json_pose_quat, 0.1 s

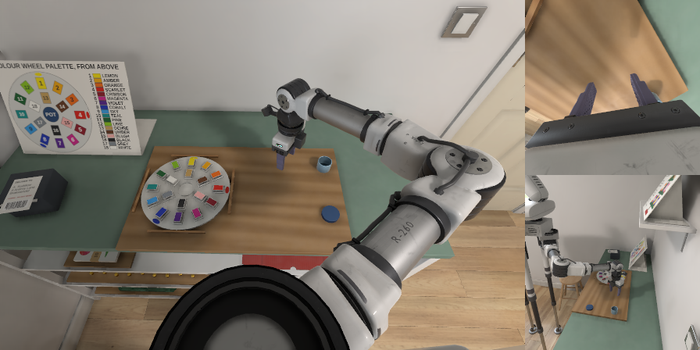R 735 -141 87, 0 1 -100, 79 -62 0, 62. Base. Head -7 53. Camera 244 -9 670, 60 -7 -80, -12 -99 0
{"arm": {"position": [0.735, -0.141, 0.087], "rotation": [0.002, -0.899, -0.438, -0.003], "gripper": 0.062}, "base": [0.000, 0.000, 0.000], "head": [-0.121, 0.926]}

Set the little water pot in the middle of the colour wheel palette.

{"arm": {"position": [0.736, -0.199, 0.086], "rotation": [0.001, -0.899, -0.437, -0.002]}}
